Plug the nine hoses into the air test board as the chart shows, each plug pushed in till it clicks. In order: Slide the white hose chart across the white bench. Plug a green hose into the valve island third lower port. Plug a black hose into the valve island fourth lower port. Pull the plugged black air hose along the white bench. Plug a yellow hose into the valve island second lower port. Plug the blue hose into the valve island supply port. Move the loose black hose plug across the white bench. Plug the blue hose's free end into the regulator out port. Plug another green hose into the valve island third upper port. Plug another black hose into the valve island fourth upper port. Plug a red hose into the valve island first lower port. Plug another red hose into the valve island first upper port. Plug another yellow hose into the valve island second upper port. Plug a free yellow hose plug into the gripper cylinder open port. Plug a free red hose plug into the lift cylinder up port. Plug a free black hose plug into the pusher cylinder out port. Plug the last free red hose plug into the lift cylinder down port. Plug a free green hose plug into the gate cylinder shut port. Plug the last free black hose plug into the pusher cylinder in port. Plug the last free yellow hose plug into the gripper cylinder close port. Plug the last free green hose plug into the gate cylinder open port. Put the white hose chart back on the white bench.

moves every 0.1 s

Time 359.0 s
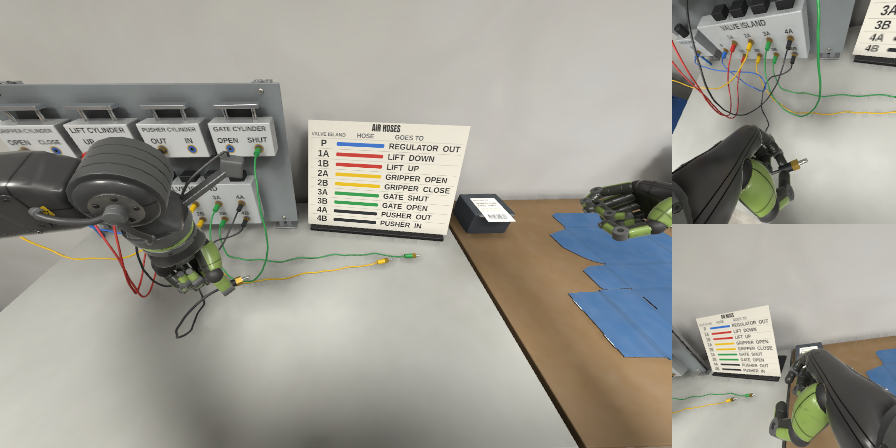C541 R608566325422561514517500599015t517525606i517568607m506543574r490540566l479539559e633564224 L454585305538589476565456438000t516465606i519445608m507455563r490457556l478458551e383531273

L446481504499487506500
L455473511499487506500e491498480
L465465519501487506500
L475458526506487506500t503478485i505522482
L482453531510487506500
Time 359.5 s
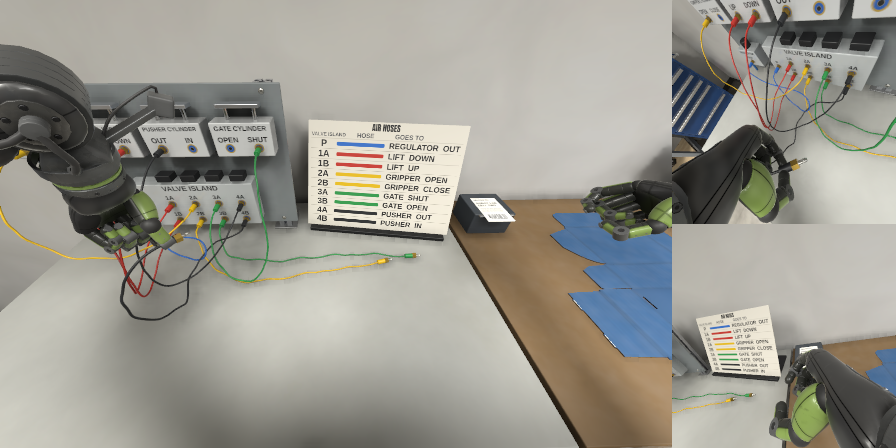C541 R608566325422561514517500598015t517525606i517568607m506543574r490540566l479539559e634564224 L435567315533594490582466454000t516464606i519445608m507455563r490457556l478458551e378529264

L485451532512487506500e514471502
L486453533512487505500e517464497
L485458534512487503500e517470499
L484468537512486503500e515482505
L484484542513486502500e513491512
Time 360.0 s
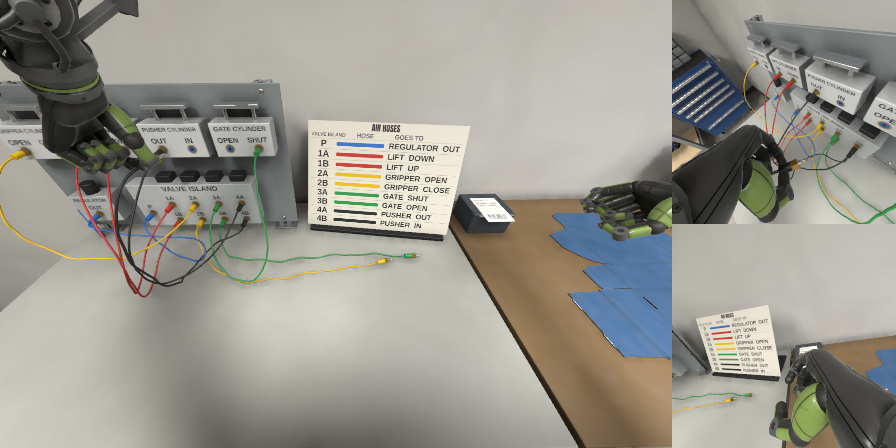C541 R608566325422561514517500598015t517525606i517568607m506543574r490540566l479539559e633564224 L427545336526595518594480470000t516464606i519445608m507455563r490457556l478458551e386515265

L486499544513486502500
L488512542513486501500
L491520538513486501500t502479486
L494522531513486500500
L498521524511487500500
